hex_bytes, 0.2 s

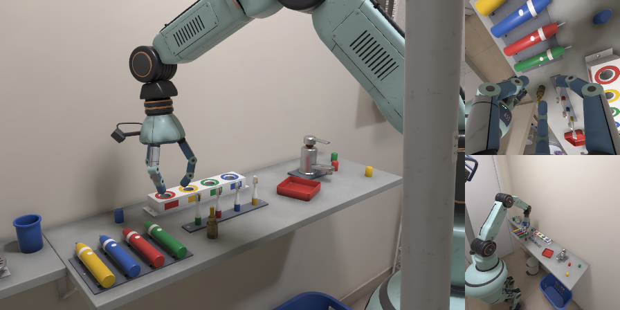R -134 335 812, 10 99 -14, 26 11 96, 51, tips 0 -34 147, 29 17 147, -28 17 146. Base. Camera 466, 0 31 95, 100 -1 0

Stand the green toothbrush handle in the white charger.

8A67C990981C7CEB5FA19800800800800800800800800800800800800
